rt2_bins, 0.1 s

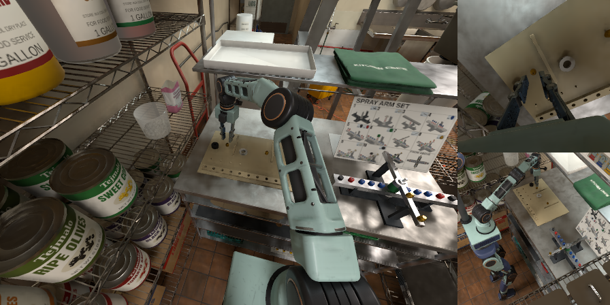R 620 314 75, 0 0 -100, -26 -97 0, 31. Base. Camera -4 154 678, 65 16 -75, 24 -97 0

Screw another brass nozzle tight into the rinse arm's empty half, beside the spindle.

0 128 128 125 128 128 128 199 128 128 128
